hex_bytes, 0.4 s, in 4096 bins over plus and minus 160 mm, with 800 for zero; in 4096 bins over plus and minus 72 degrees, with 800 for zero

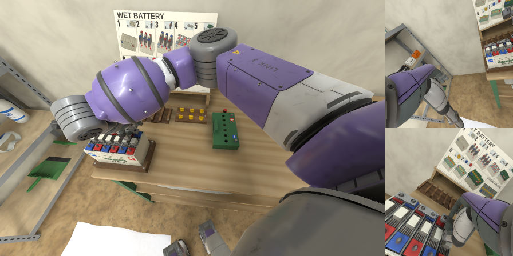R -210 387 271, 0 100 0, 15 0 99, 6, tips 18 32 106, 18 61 108, 6 45 63, -10 42 56. L -480 274 -14, 0 100 0, 46 0 -89, 96, tips 15 12 123, 21 -106 124, 4 -106 125, -13 -107 122. Base. Head -27 53. Camera 1370, 0 80 60, 100 0 0

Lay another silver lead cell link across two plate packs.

7FE7F982C800801817FFF800800800800800800800800800800800800800800800800800800000800800800800800800800800800800800800800800800800800
